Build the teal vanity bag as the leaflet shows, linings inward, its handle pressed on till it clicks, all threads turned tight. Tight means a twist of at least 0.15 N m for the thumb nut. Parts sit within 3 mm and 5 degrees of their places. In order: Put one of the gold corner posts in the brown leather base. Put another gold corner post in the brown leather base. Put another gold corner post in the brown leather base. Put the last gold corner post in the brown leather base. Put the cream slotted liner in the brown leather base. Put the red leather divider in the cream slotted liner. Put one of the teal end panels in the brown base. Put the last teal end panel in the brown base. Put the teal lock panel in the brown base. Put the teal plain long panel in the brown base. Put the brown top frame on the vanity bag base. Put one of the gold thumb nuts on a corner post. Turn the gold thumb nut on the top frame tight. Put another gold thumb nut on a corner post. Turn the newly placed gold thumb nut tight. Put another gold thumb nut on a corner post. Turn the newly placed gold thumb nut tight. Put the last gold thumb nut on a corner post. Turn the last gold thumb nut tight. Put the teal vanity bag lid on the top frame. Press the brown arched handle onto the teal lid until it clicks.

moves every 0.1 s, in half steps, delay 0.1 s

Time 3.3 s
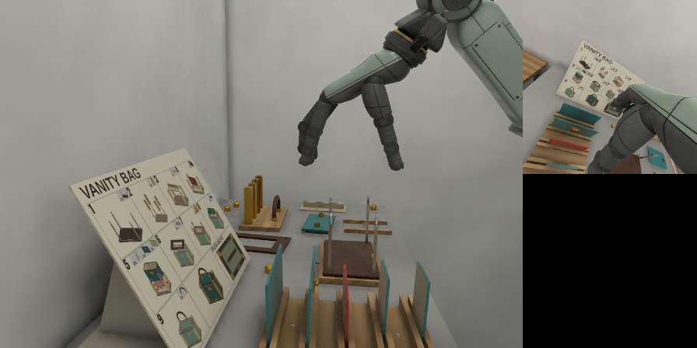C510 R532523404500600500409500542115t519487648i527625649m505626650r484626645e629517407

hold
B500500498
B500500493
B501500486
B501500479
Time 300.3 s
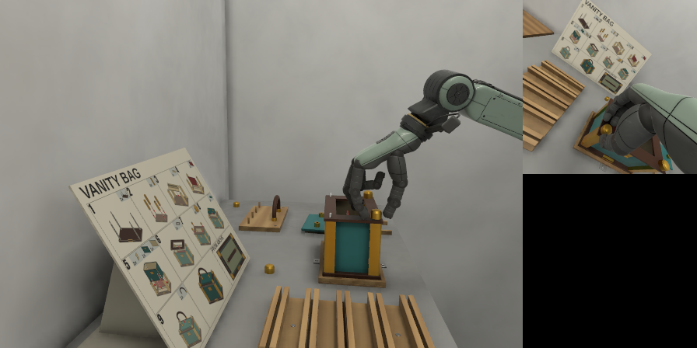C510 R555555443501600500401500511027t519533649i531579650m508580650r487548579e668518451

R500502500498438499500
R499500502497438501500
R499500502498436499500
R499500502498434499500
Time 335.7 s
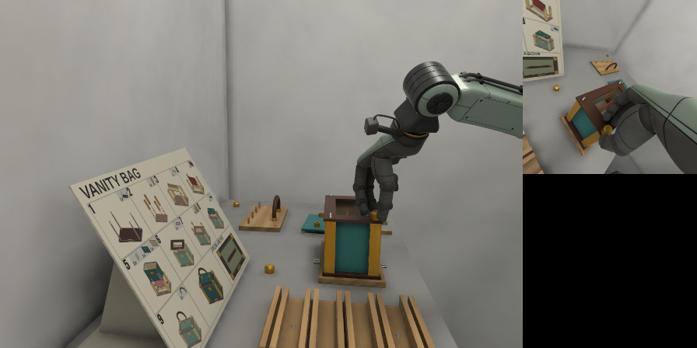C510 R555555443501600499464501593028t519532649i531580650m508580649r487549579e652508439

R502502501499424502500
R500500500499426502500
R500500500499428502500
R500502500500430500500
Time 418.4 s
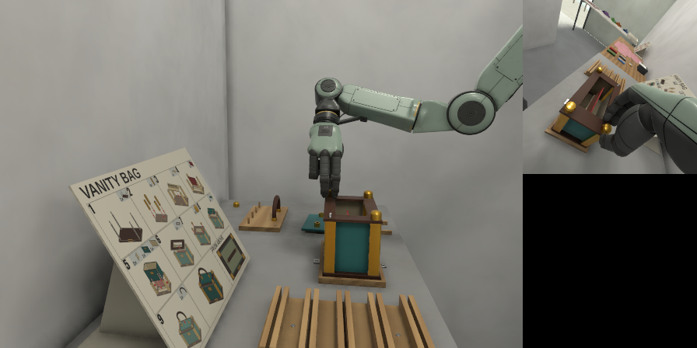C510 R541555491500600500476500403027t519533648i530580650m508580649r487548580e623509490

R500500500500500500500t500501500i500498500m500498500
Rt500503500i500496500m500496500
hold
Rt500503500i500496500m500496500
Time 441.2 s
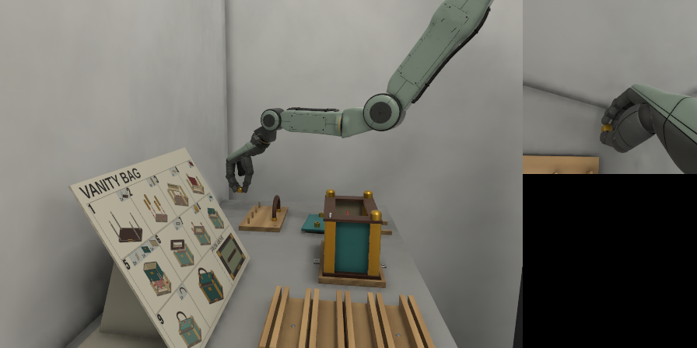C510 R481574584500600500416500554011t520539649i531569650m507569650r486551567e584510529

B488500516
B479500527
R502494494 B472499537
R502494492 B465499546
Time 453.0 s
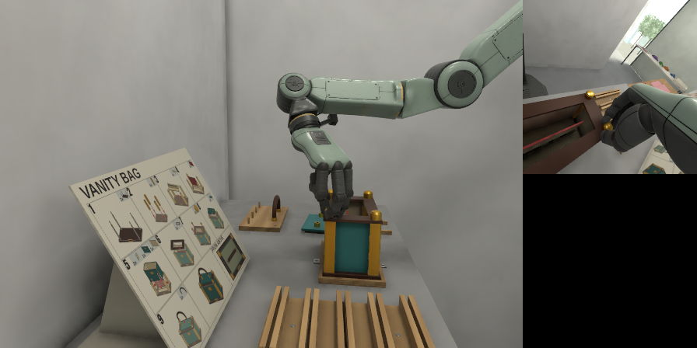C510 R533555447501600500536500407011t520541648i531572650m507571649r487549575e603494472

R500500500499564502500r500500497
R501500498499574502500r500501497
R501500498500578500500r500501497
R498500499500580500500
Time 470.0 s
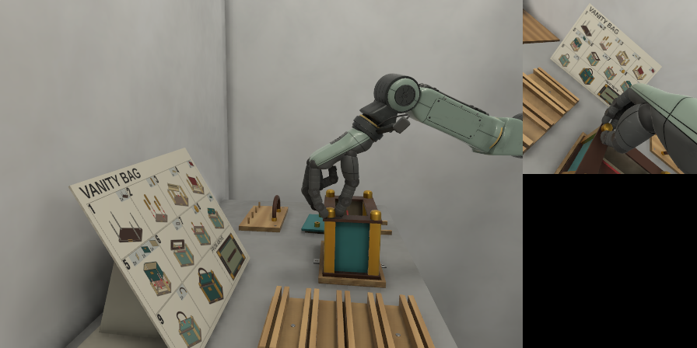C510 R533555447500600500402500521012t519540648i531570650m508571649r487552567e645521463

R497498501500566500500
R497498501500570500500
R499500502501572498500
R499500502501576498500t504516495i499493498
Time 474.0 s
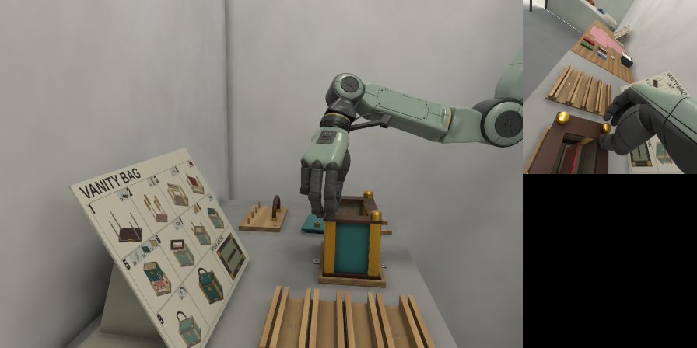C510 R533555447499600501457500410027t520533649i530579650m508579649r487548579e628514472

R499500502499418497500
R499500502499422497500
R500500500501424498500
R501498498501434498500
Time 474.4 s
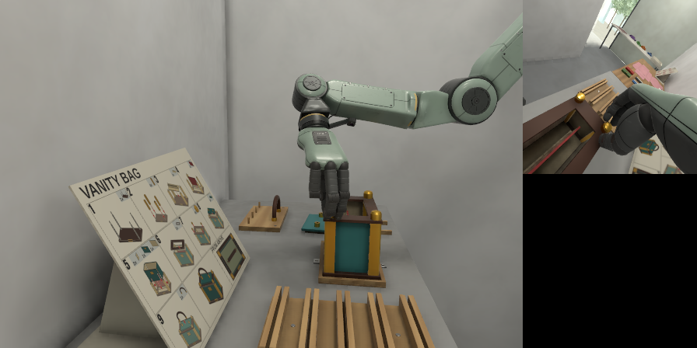C510 R533555447499600500524500403027t520534649i530579650m508579649r487548579e607498472

R501498498501464498500
hold
hold
hold
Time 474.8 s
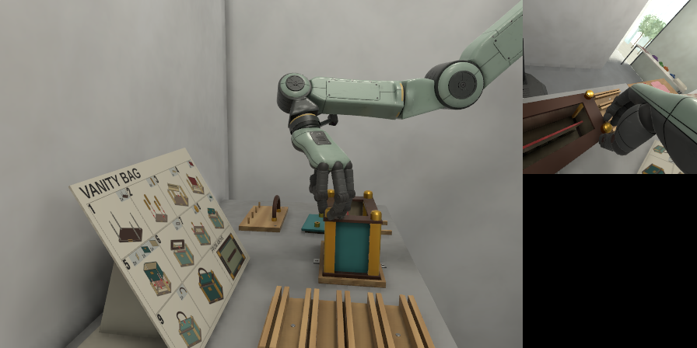C510 R533555447500600500539500408027t520533649i530579650m508579649r487548579e602494471

hold
Rt500501500i500499500
Rt500505500i500496500m500497501
Rt500506500i500495500m500496501
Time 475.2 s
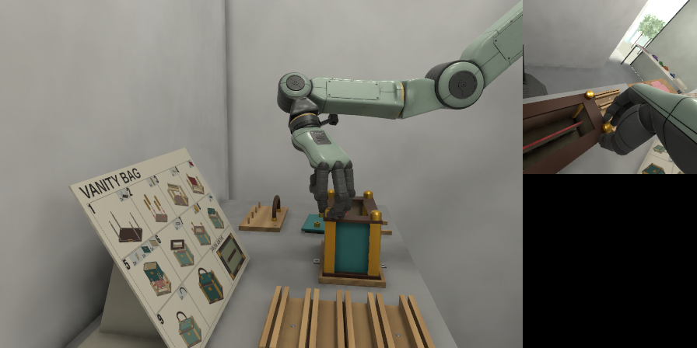C510 R533555447500600500539500408026t520534649i530579650m508579649r487548579e602494471

Rt500506500i500495500m500495500
Rt500505500i500495500m500494500
Rt500500499i500495500m500494500
Ri500499500m500495500
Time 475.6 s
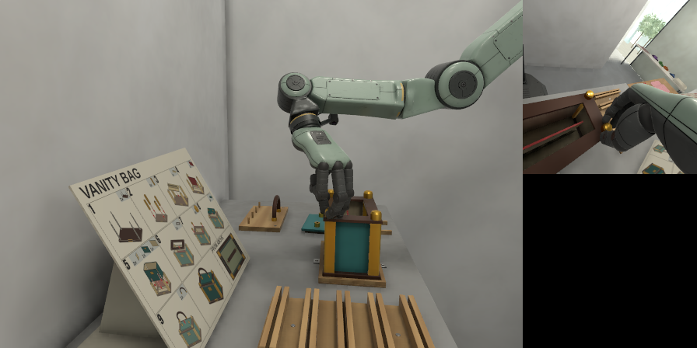C510 R533555447500600500539500408015t519539649i531573651m508573651r487548579e602494471

Rt500507498i500497499m500498499
Rt501514497i499495498m500497498r500500497
Rt501517496i499493498m499496497r500500496
Rt501514496i499494498
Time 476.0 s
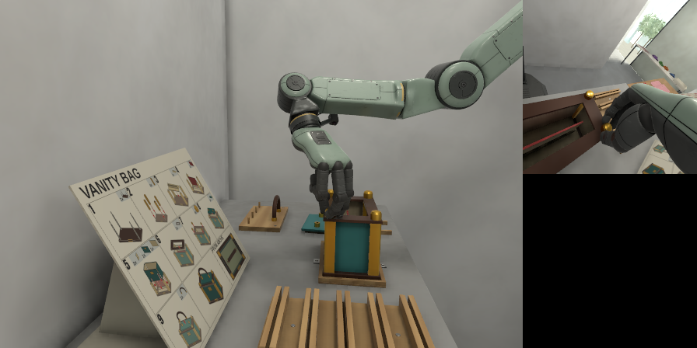C510 R533555447500600500539500408013t519540649i531573650m508572650r487549577e602494471

R500500500500522500500r500500497
R501500498500552500500t502512497i499493498m500495498r500500497
R501500498500570500500t502513496r500500497
R501500498500576500500t503514496i498492497m500495498r500501497
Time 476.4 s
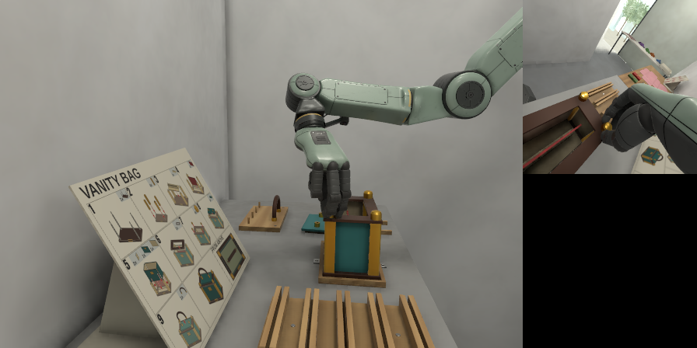C510 R533555447500600501514500401012t518541648i531573650m508571649r487549574e607499473

R501500498499580502500t503516495i498491497m500494498r500501497
R501500498499582502500t503517495r500501497
R499500497499580502500r500501497
R499500497499576502500t504517495
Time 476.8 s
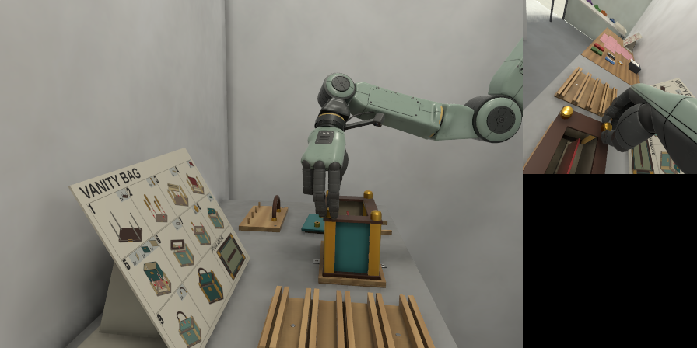C510 R533555448501600500448500415011t518541649i531572650m508571649r487550569e628514472

R498500499499572502500
R496500498500568500500r500502499
R496500498502568501500
R497500496501566503500
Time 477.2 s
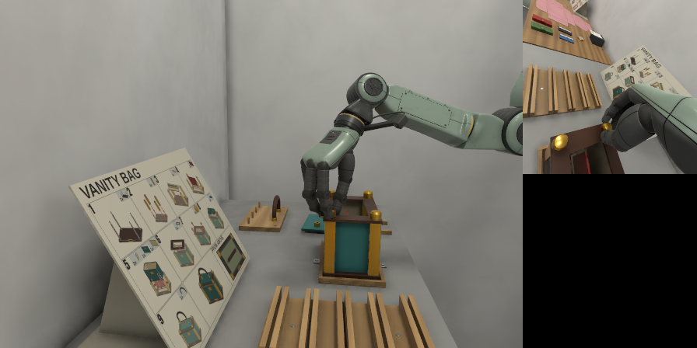C510 R533555448501600500415501448011t519541649i531572650m508570649r487551568e638519469

R497500496501564503500
R496500498502564501500
R496500498502564501500
R496500498502564501500
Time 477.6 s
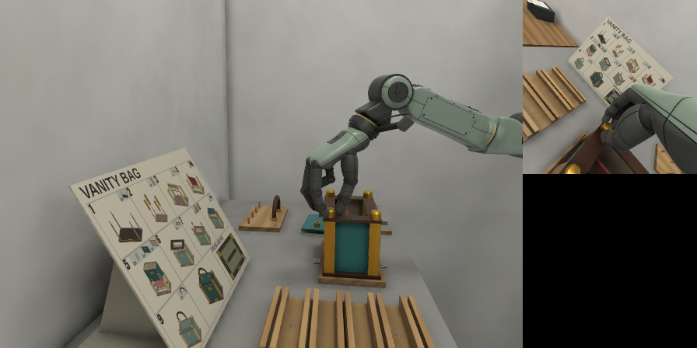C510 R534555447500600499400500502011t519541649i531572650m508571649r487552568e645521465

R496500500502564501500
R496500500502566501500
R496500500502568501500
R496500500501570498500
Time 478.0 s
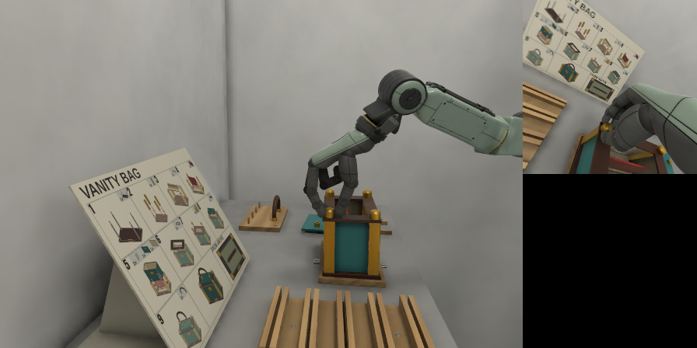C510 R533555447500600499410500544011t519541649i531572650m508571649r487552568e644520461

R497500501501572498500
R497500501503578499500
R497500501503582499500
R496500503503582499500
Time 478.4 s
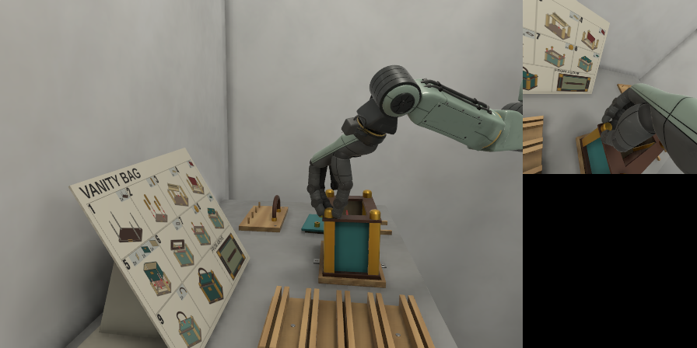C510 R533555447499600499456500590011t519541649i531572650m508570649r487552568e630513452

R496500503501580498500
R498498504501570498500
R498498504501540498500
Rt505518495i498491497
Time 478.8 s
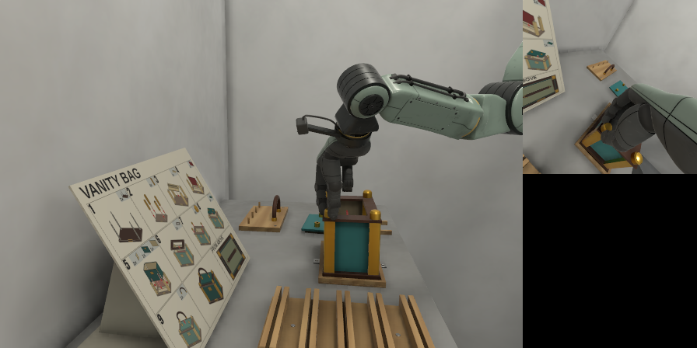C510 R533555447499600500502501600011t518540649i531571650m508571649r487552568e618504447

hold
hold
R498500504501498498500t504513497i498494498m500497499
R497500505501494498500t501504499i500498499m500499499
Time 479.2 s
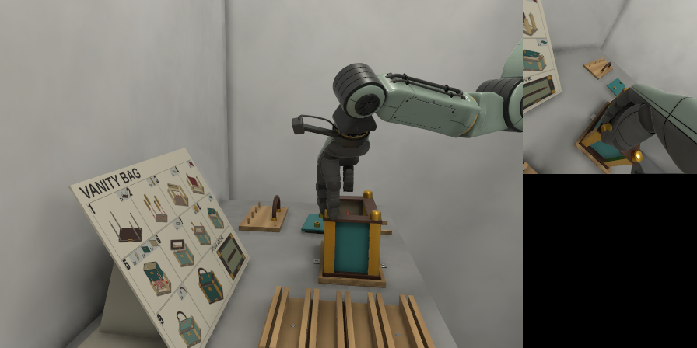C510 R533555447500600499502501600012t518540649i531571650m508571649r487552568e617504447

R497500505501492498500t500499500i500501500m500501500
R498500504502492501500
R499500502502490501500i500502500m500501500
R499500502501482498500t501501499m500501500
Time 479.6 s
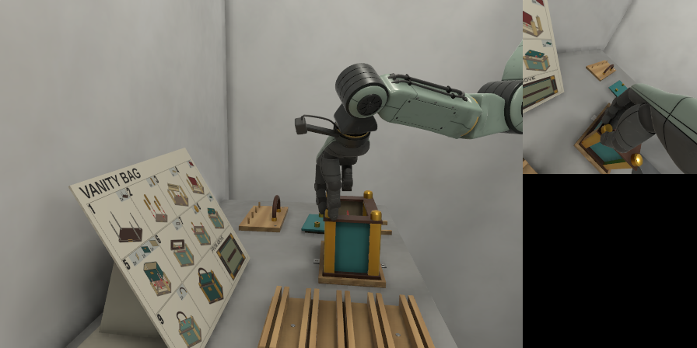C510 R533555447499600500497500600016t517536649i531572650m508572650r487552568e618505447

R499500502501458498500t501499499i500504500m500504500
R500500500500434500500t501496499i500506500m500507500r500498504
R502500501500422500500t502496499r500499506
R502500501500420500500r500499506
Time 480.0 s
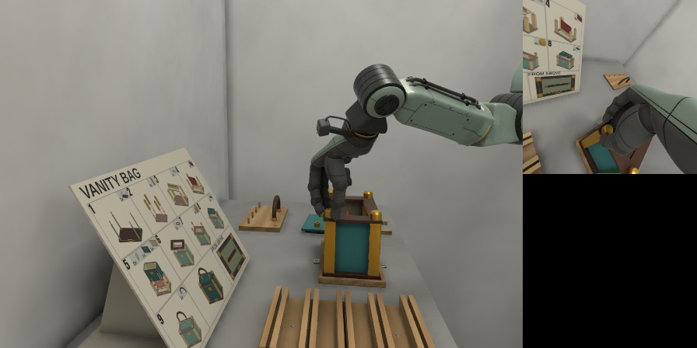C510 R533555447500600500453500588026t519533648i531578650m508578649r487551571e630513452

R502500501499420502500t501500500r500499506
R500500500499422502500r500498505
R500502500500426500500r500498505
R500502500500430500500
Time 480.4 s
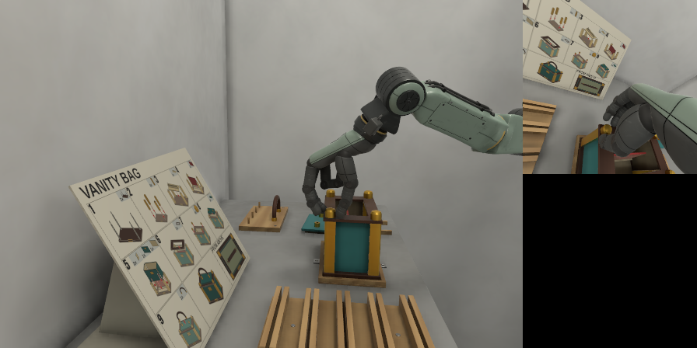C510 R533555447500600500415500553027t520533648i531579650m508579649r487549577e639519458

R502500501499432502500
R502500501497434501500
R500500500497436501500
R497500501499436502500
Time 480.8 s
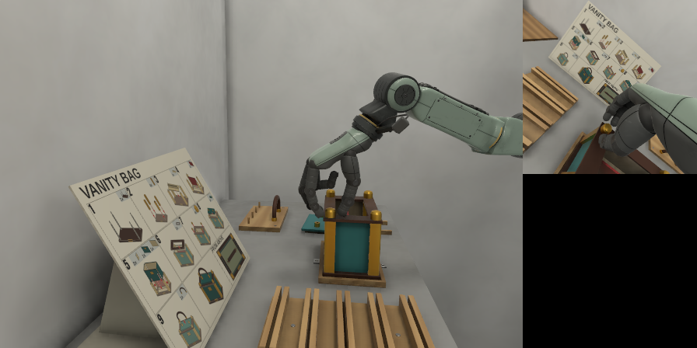C510 R533555447500600500400500504027t520533648i531579650m508579649r487548579e645521464

R499500502500436500500
R500500500498436499500
R500500500498432499500
R499500502498432499500
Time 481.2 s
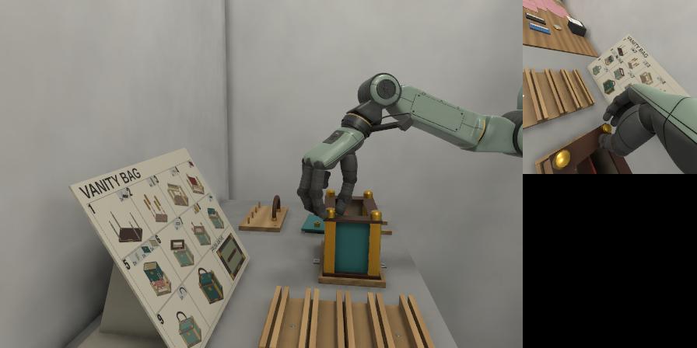C510 R533555447500600500413500450027t520533648i531579650m508579649r487548579e640519469

R499500502498430499500
R500500500501428498500
R500500500501426498500
R500500500499422497500
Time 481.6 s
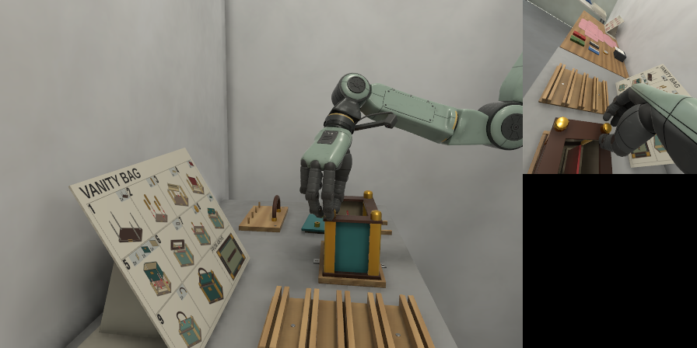C510 R533555447499600501453500412027t520533648i531579650m508579649r487548579e628514472

R500500500499418497500
R499498502499418497500
R500498500499422497500
R500498500501424498500
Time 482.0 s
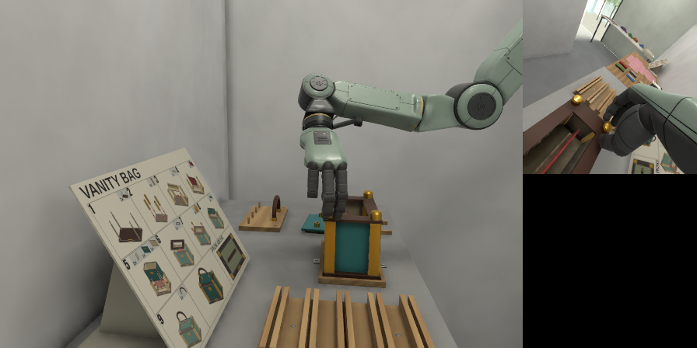C510 R533555447500600500513500401027t520533648i531579650m508579649r487548579e610501473

R500498500500440500500
R501498498500470500500
hold
R502500501501500498500
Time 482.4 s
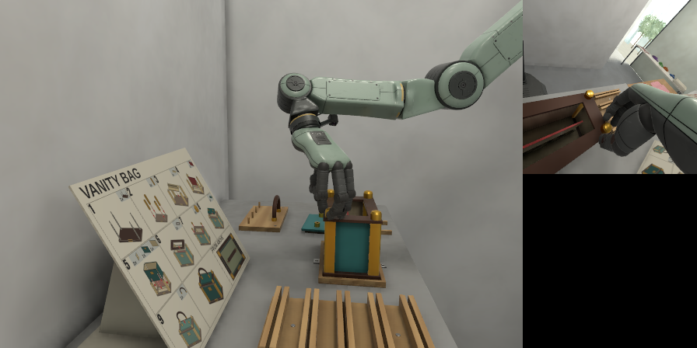C510 R533555447500600500540500408027t520533648i531579650m508579649r487548579e602494471

hold
hold
Rt499502500i500497500m500498500
Rt499504500i500496500m500496500
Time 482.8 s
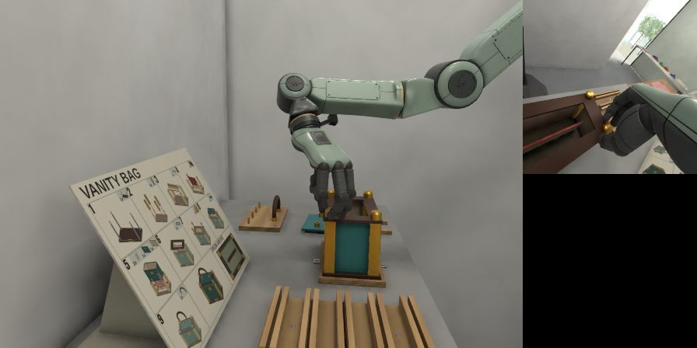C510 R533555447500600500540500408026t520533648i531579650m508579649r487548579e602494471

Ri500495500
Rt500504500i500495500m500496500
Rt500504500i500495500m500496500
Ri500495500m500496500
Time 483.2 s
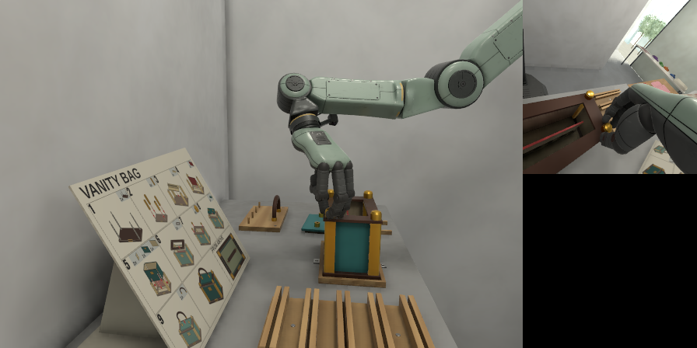C510 R533555447500600500540500408017t519537648i531573650m508574650r487548579e602494471

Rt500499500i499500500m500496500
Rt500501500i499498500m501500500
Rt501507498i499496499m500498499r500500499
Rt501513497i499493498m500496498r500500496
R499500502500514500500
R500500500500544500500i499493498m500495498r500500496
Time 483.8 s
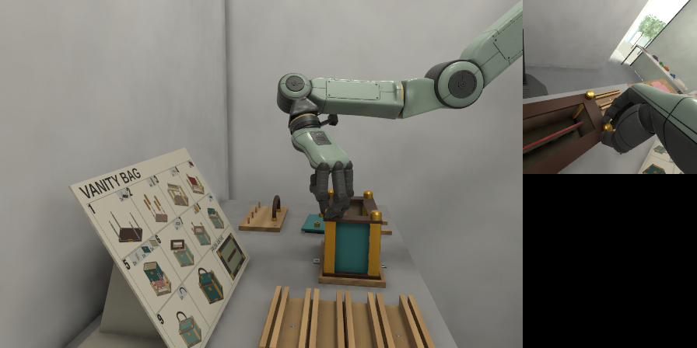C510 R533555447500600500536500407013t519540648i531572650m508572650r487548576e603495472

R500500500500566500500t501512497i499492498m500494498r500500497
R500500500499576502500t502513496i498491497r500500497
R498500499499580502500t502515495m499493497r500501497
R498500499500580500500t502516495i498491497r500501497
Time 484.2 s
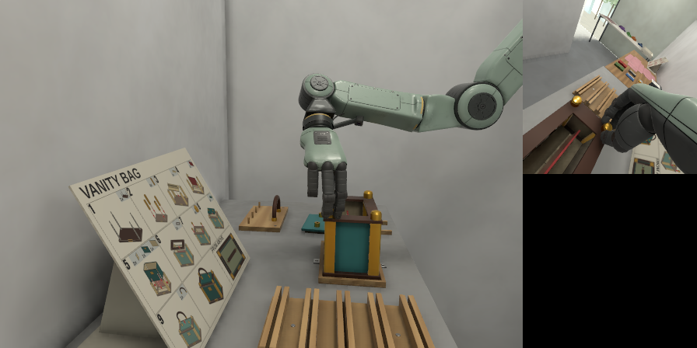C510 R533555447500600500481500402012t519540648i531571650m508571650r487549572e619508473

R498500499500580500500r500501497
R498500499501578503500r500501497
R498498499501574503500
R498498499500568500500
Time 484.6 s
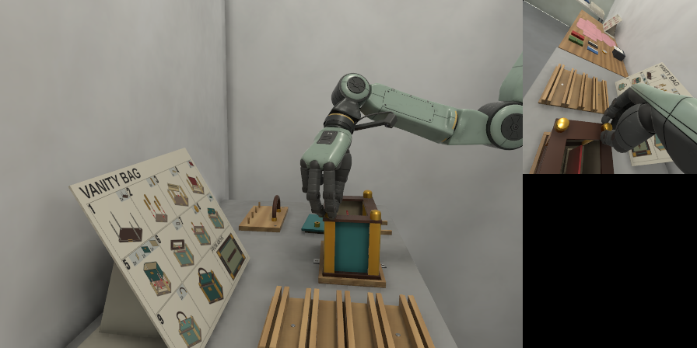C510 R533555447500600500429500430012t519540648i532571650m508571649r487550569e635517470

R498500499500566500500r500502499
R498500499501566503500
R500500500502566501500
R498500499500564500500
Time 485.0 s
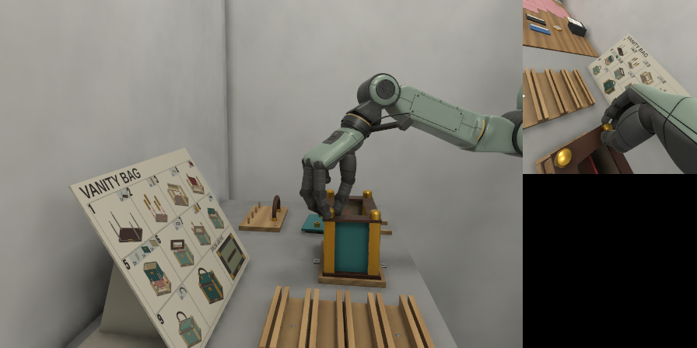C510 R533555447500600500405500468012t519540648i532571650m508571649r487552568e642520468

R497498501500564500500
R497498501502564501500
R497500501502564501500
R500500500501564498500
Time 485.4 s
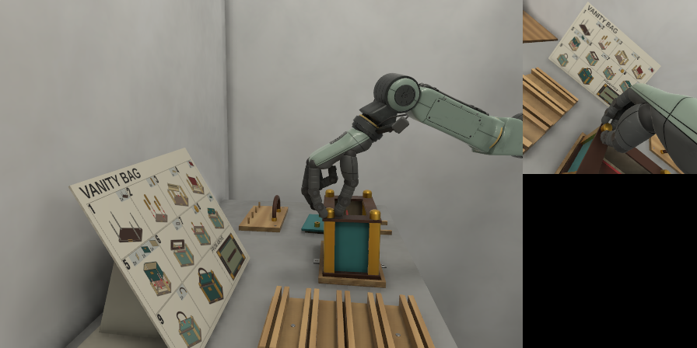C510 R533555447500600499401500517012t519540648i532570650m508571649r487552568e645521464

R499500502501566498500
R497500501503570499500
R497500501503572499500
R499500502501576498500
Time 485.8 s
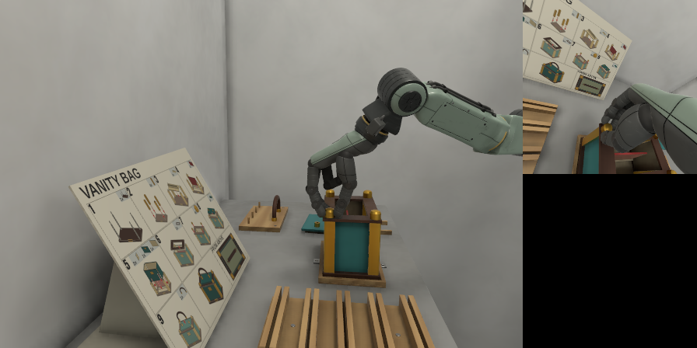C510 R533555447499600500427500569011t518540648i531570650m507571649r487552568e638518456

R498498504501580498500
R498498504501582498500
R499500502502582496500
R499498502500576496500
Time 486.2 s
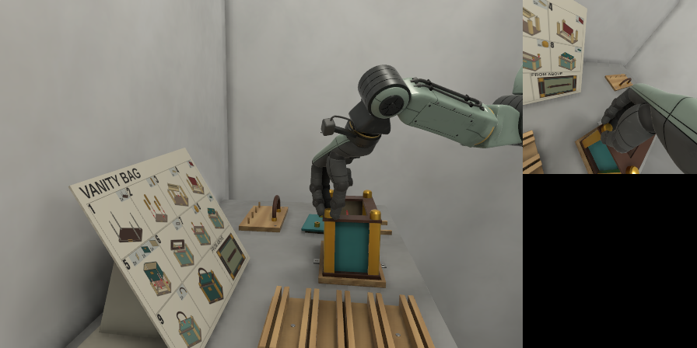C510 R533555447499600500481500598011t518540648i531570650m507571649r487552568e623509449

R501498503499548497500t504517495
R501498503501518498500
hold
hold
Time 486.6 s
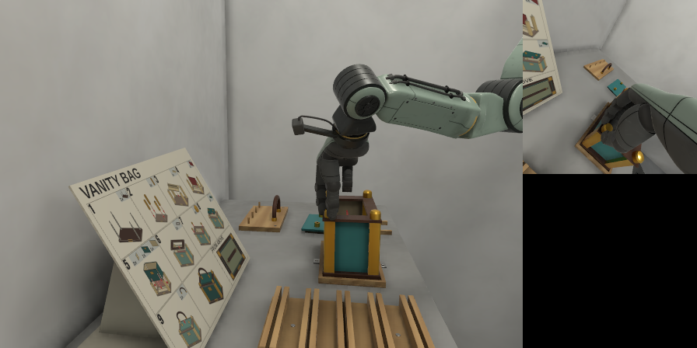C510 R533555447499600500502500600011t518539648i531570650m507571649r487552568e617504447

R500498504499498497500t504514496i498494498m500495498
R498498504499496497500t502506498i499497499m500498499
R500498504499494497500t499500500i500501500m500501500
R501498503499492497500t500499500
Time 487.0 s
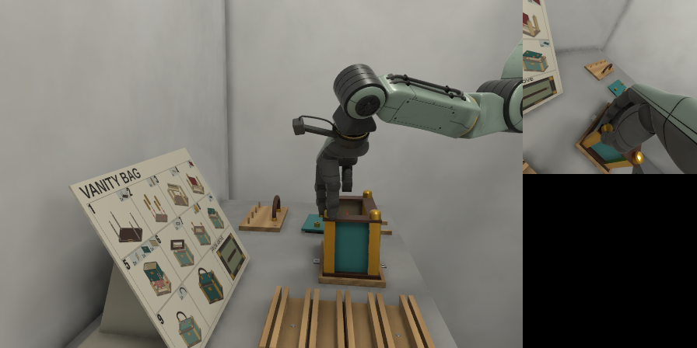C510 R533555447499600500500500600013t518538649i531570650m507571649r487552568e618504447

R502500501501490498500i500501500m500501500
R502502501501482498500t501501500i500502500m500501500
R502502501499458497500t501500500i500503500m500502500
R502500501498434499500t501496499i500507500m500506500r500499502
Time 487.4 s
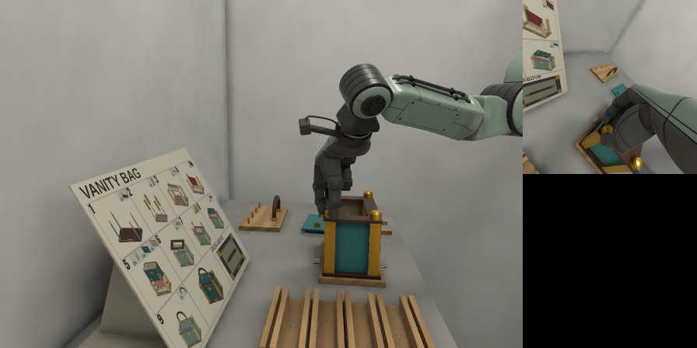C510 R533555447500600500481500598018t518536649i531572650m507573650r487552568e622508449

R504500502500422500500t501495499i500507500m500506500r500498506
R504500502500420500500t501496499r500499506
R502502501500420500500t501499500m501502500r500499507
R500502500500422500500t501501500r500499506
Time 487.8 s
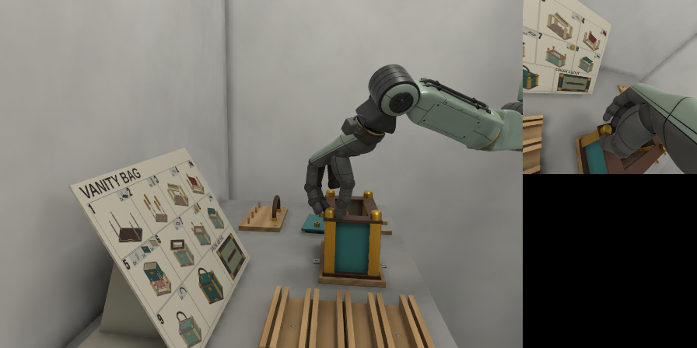C510 R533555447501600500434500575028t519531648i531579650m507579650r487550574e633515454

R500502500499426502500t500502501r500498505
R500502500499430502500
R502502501500432500500
R502500501498434499500
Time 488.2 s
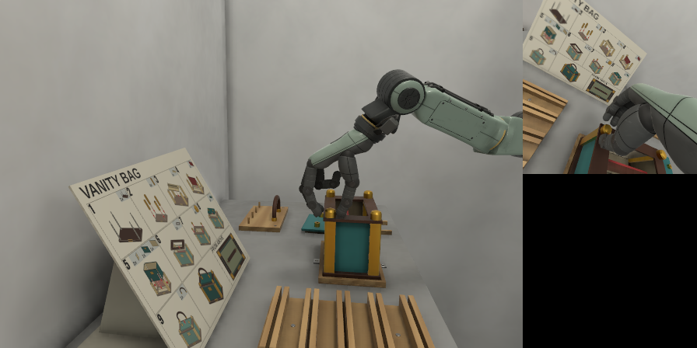C510 R533555447500600501404500529027t519533649i531579650m508579650r487548579e643520461

R500500500497436501500
R499500502497436501500
R499502502498436499500
R500502500498436499500
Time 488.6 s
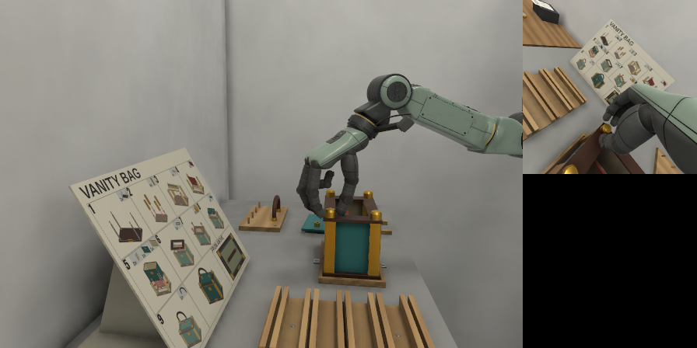C510 R533555447500600500404500474027t519533649i531579650m508579650r487548579e643521467

R500500500498434499500
R500500500498432499500
R499500502500430500500
R499500502500426500500
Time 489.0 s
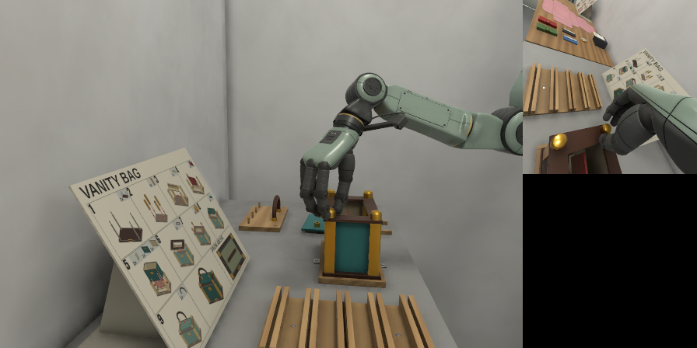C510 R533555447499600500425500434027t519533649i531579650m508579650r487548579e638518469

R500500500499424497500
R500500500499422497500
R500500500499420497500
R500500500499418497500
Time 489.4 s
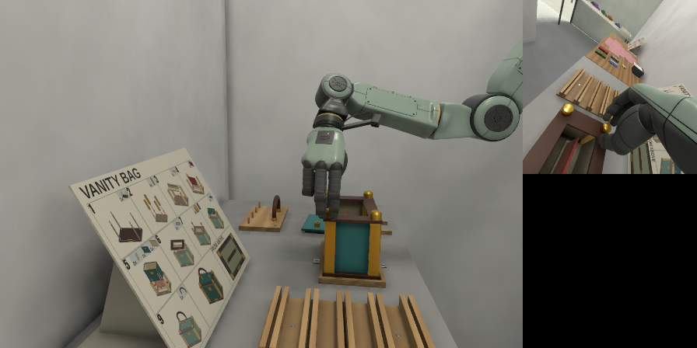C510 R533555447499600500475500403026t519534649i531579650m508579650r487548579e623511473

R500500500499422497500
R500500500501424498500
R502500501501440498500
R503498499501470498500t500499499
